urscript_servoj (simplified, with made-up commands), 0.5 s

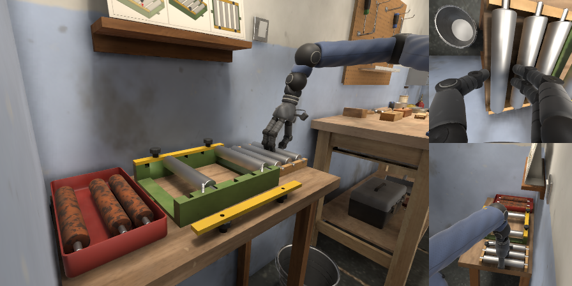R joints 124 68 -123 124 -67 11 75, 633 -365 44, 13 24 -96, 31 91 27, 46, tips 0 -34 176, 15 34 178, -15 33 178. Torso joints 515. Base. Camera 391 475 298, 51 -81 -27, -84 -54 2
servoj([2.1692, 1.1944, -2.1435, 2.1703, -1.1633, 0.1958, 1.3134])
rq_move(179)
set_thumb([0.000, -0.034, 0.176])
set_index([0.015, 0.034, 0.178])
set_middle([-0.015, 0.033, 0.178])
set_torso([0.515])
set_base([0.000, 0.000, 0.0000])

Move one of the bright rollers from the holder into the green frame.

servoj([2.1531, 1.1941, -2.1448, 2.1714, -1.1482, 0.1793, 1.3128])
rq_move(219)
set_thumb([0.000, -0.021, 0.174])
set_index([0.015, 0.023, 0.176])
set_middle([-0.015, 0.022, 0.177])
set_base([0.000, 0.000, 0.0001])
